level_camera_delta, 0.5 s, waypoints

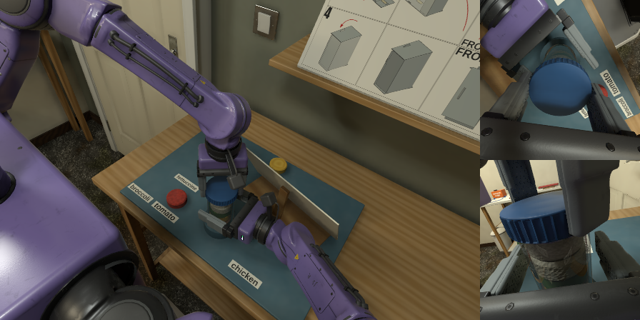R -17 578 398, -84 8 54, 54 0 84, 89. L -5 516 391, 0 100 0, -99 0 -12, 73. Base. Camera 682, 5 73 68, 100 -7 0

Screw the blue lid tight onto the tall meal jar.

R500501500500500500470 L500502500500527500491 B500500500
